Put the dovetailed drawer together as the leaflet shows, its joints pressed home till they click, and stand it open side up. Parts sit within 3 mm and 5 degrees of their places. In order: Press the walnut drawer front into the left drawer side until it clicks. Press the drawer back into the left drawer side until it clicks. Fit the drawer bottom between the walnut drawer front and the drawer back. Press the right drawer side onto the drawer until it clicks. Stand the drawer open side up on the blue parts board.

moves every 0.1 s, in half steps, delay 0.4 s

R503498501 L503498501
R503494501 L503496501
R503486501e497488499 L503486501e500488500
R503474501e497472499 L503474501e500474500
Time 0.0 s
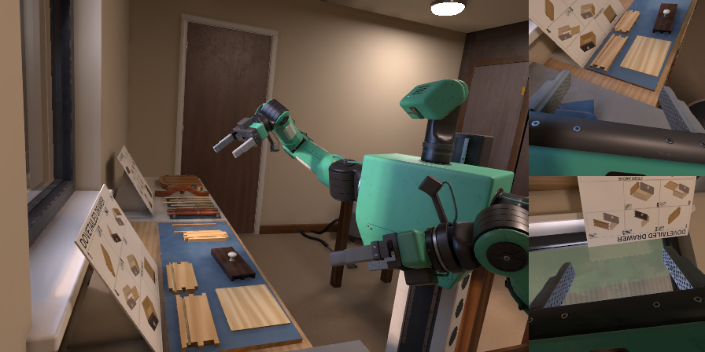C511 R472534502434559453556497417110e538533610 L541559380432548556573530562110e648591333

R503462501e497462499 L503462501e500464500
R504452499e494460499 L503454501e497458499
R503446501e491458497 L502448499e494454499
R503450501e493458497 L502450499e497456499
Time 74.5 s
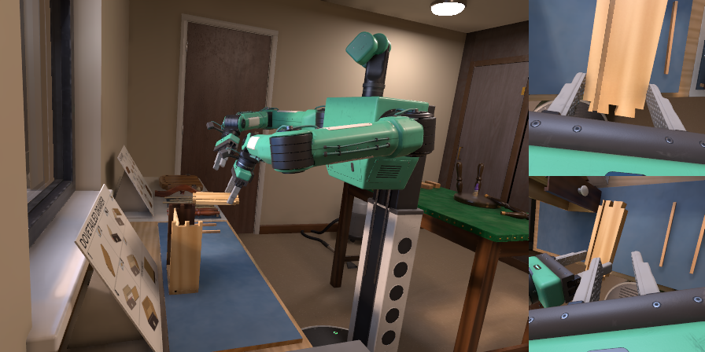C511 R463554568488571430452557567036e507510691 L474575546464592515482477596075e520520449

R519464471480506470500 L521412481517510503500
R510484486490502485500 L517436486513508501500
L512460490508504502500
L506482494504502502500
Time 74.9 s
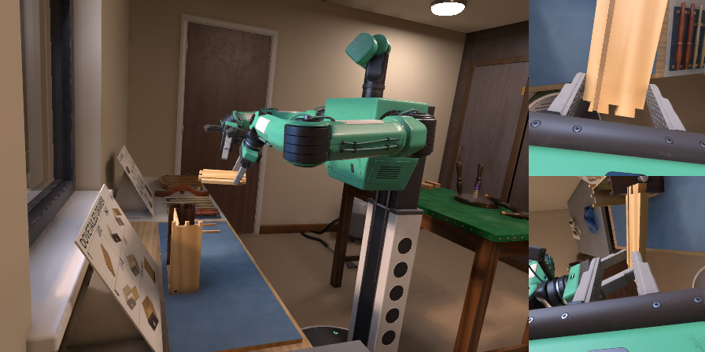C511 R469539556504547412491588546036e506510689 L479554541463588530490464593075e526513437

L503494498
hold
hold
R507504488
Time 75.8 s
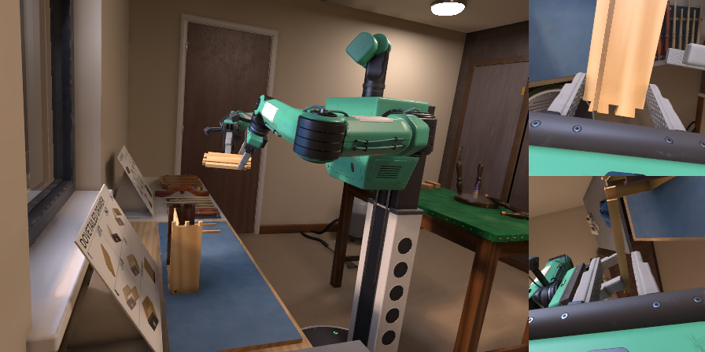C511 R470538553506542410498591542036e505511688 L482545539463585538495458590075e530511431

R507516467
R505506482
R504502492
hold
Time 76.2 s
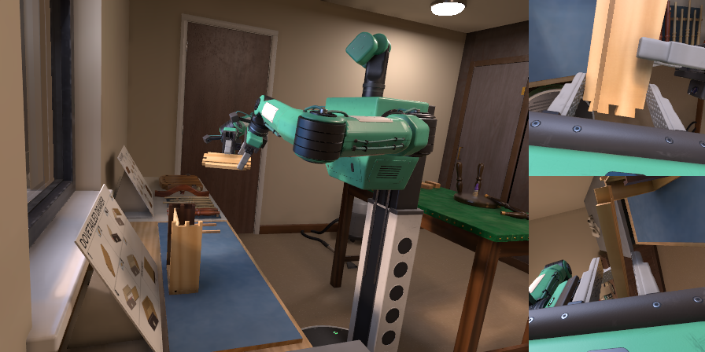C511 R471545542505541409499591541036e497513681 L482545539463585538494458590075e530511431

hold
R503498498500500500464
hold
hold
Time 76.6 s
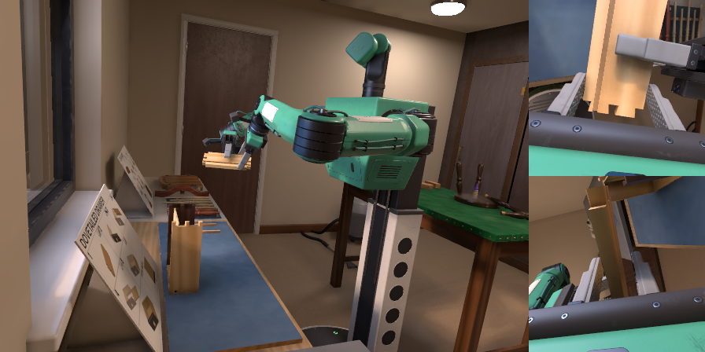C511 R472547538504541409499591541036e493513677 L482545539463585538495458590075e530511432

hold
hold
hold
L503496498500500500517
hold
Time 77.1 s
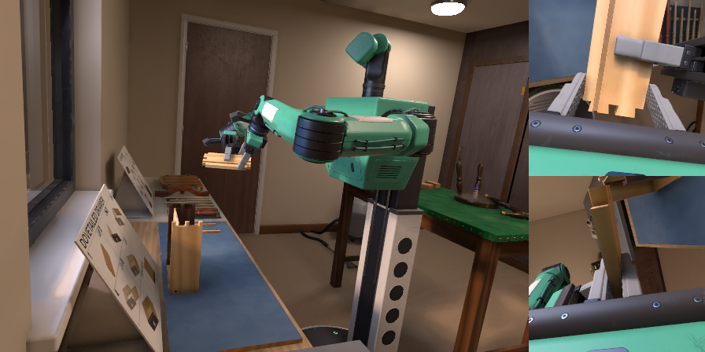C511 R472547538504541409499591541011e493513677 L482545539463585537495458591075e530511432

hold
hold
L505492497
L511482491
L517464482
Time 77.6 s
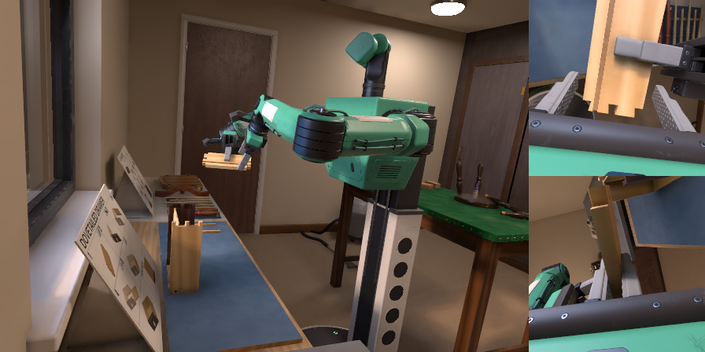C511 R472547538504541409499591541011e493513677 L482545539463585537494458591092e530511432

L526442471
L522440457502494496500
L506456443504488488500e532480465
L484480429507482481500e535492465
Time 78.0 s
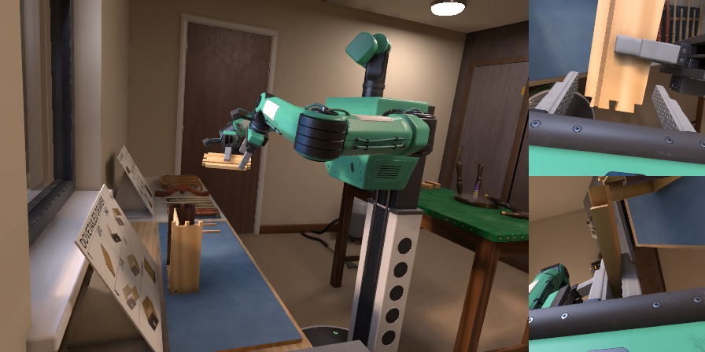C511 R472547538504541409499591541011e493513677 L483542538463585537495458591092e530510431

R502498499 L468502418509474477500
R494496499502500506500 L459516412509470473500
R479488502504500517500 L456520411507470471500
R457482504510498534500 L457520413506470472500
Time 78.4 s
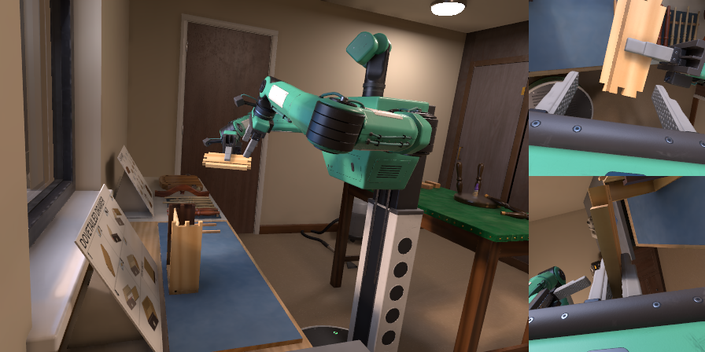C511 R472547538504541409499591541011e493513677 L484531525467587537483456588092e538504422

R431474504517498556500 L457518413504468473500
R416470500521496572500 L457518413504468473500
R414470489527494581500 L456518411502468475500
R421478475530492583500 L456518411502468475500
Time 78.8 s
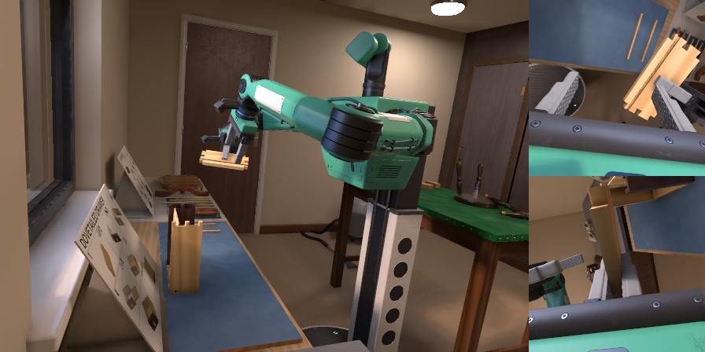C511 R468546539500544410491590543011e493512677 L476535508476590537458456580092e543507418

R433486460534490585500 L456518411501468476500
R446496447536490584500 L457518413500468474500
R461504433539490582500e451496410 L457516413498468475500
R476512423543490580500 L458516415496468476500
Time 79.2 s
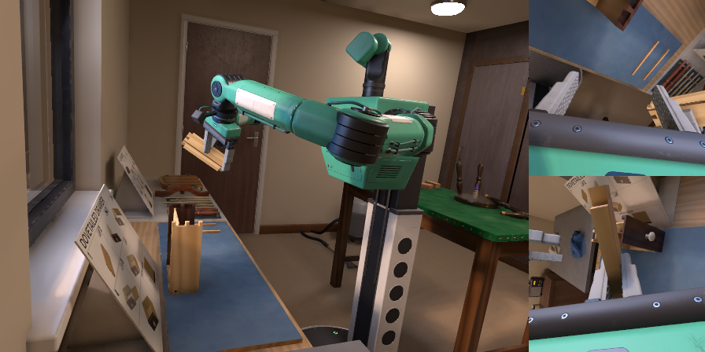C511 R450540537477553418445562556011e489504672 L466539489486593535432466565092e545508415

R489518414544492579500 L461514418496470476500
R500526409545494576500 L469510434497474481500
R509530408543498572500e464508358 L479508457497482488500
R517536410543500565500 L489504476497490495500
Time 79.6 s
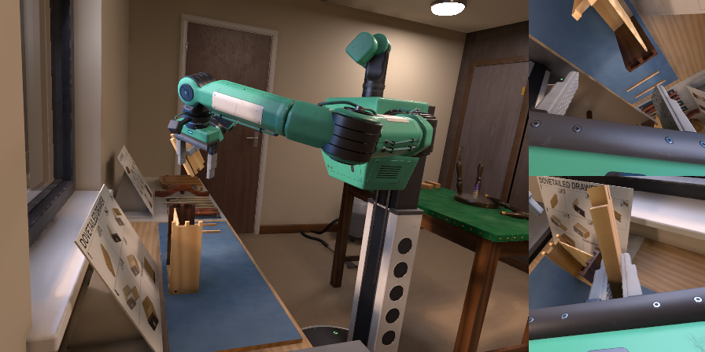C511 R437541523447551432419491557011e477501651 L454544467499594533411483543092e542508419

R525538410542504561500
R531542413543506558500e501520337
R535542415542510556500e516520334
R538544420540512553500e530526337 Le492506505
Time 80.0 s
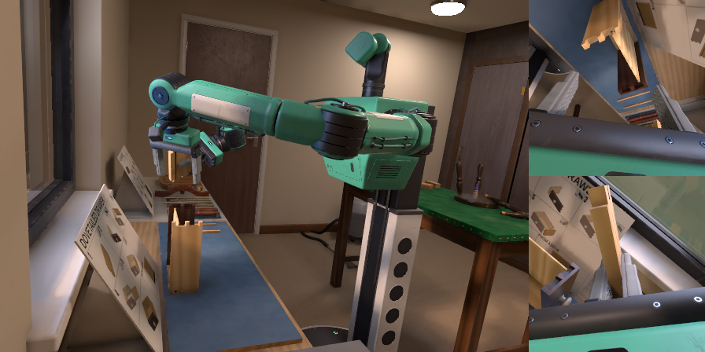C511 R437548503425537446438434542011e470503621 L449546456504594533405494530092e537506423

R541546423539514549500e543538347
R537544435534514540500e549542370 Le493496504
R530546454524510530500e544544407
R520540475514506517500e532542443
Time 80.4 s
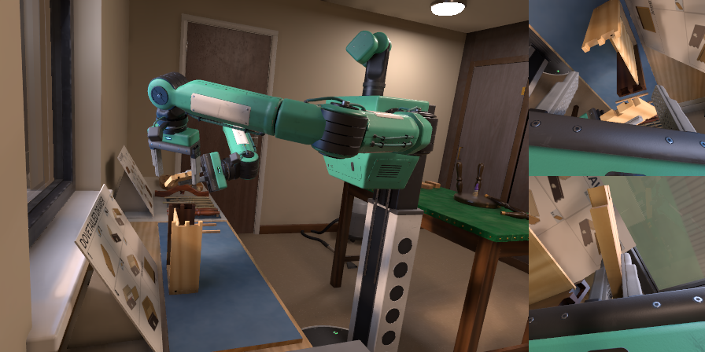C511 R442556486411519458470407522011e471505595 L449546456504595532405494529092e538506423

R510532493e514540481
R503516501501500502500e505526497
R501506504e501512502
hold
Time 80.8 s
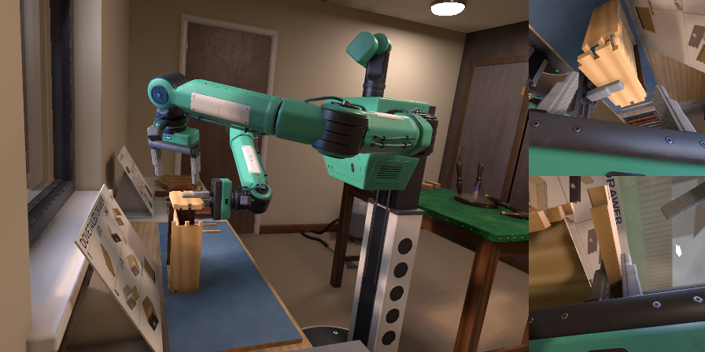C511 R449567472405501468499400500011e481516565 L449546455504595532405494529092e538506423

hold
hold
hold
hold
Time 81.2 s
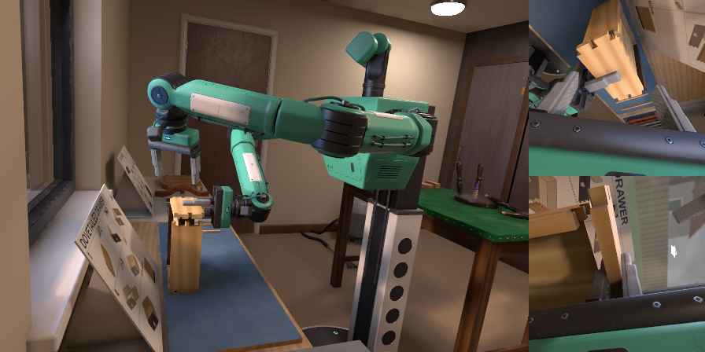C511 R449570472405500468500400500011e482519565 L449546456504595532405494529092e537506423

R499496506 L500496507
R500496507
hold
L502498503
hold
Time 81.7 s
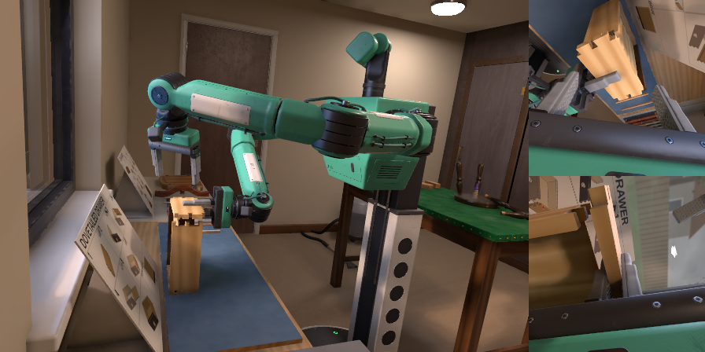C511 R449570472405500468500400500011e482519565 L449546456504595532405494529092e537506423

R501498502
R499500506
R497504509501502497500
R496508512499502496500
R496510512499502496500
R498512511
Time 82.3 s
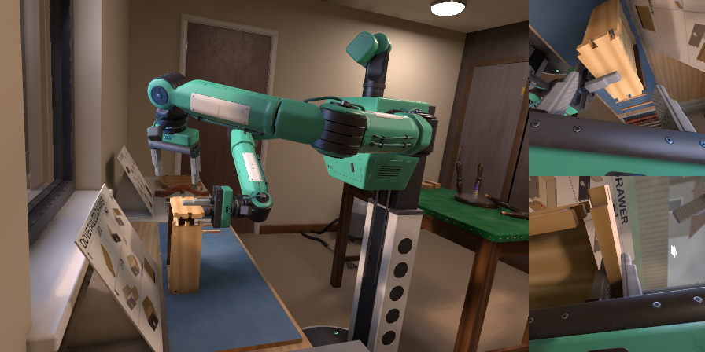C511 R449570473405500469500400500011e482519565 L449546456504595532405494529092e537506423

R497512507 L502498503
R499510503
R501508502
hold
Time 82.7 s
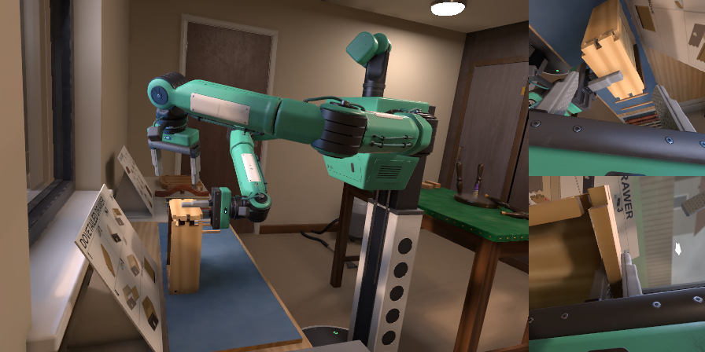C511 R448572475405503470497400500011e481520566 L448546456504595532405494529092e537506423

hold
R501498502
R501500502
R501504502
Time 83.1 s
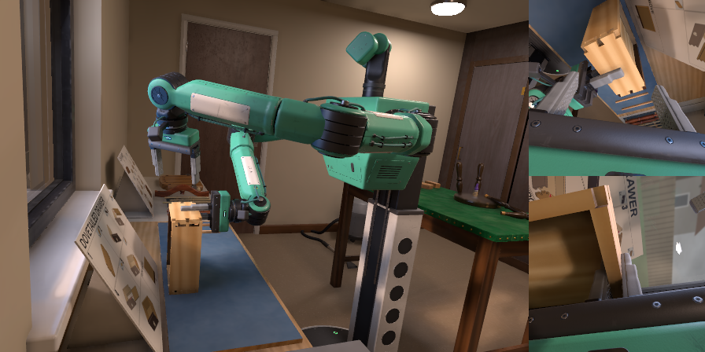C511 R447575475405503470497400500011e481522566 L449546456504595532405494529092e537506423

R501508502
R501512502
R502516503
R502522503
R501524502
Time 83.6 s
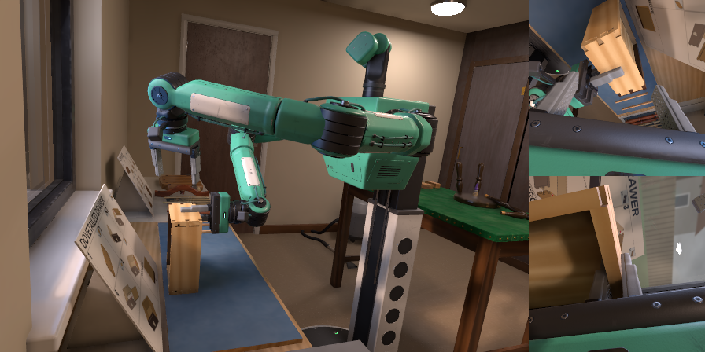C511 R447575475405503470497400500011e481522566 L449546456504595532405494529092e537506423

R501526502
hold
hold
R499520503
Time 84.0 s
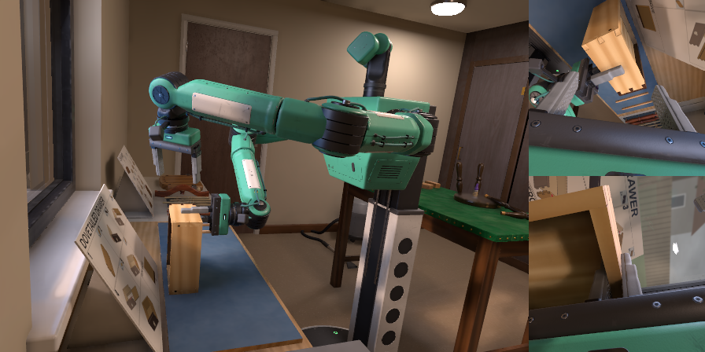C511 R447576475405501470499400500011e482524566 L449546456504595532405494529092e537506423

R499512503e501498497
R501500502
R501488502
R501480502502500496500
R504474502
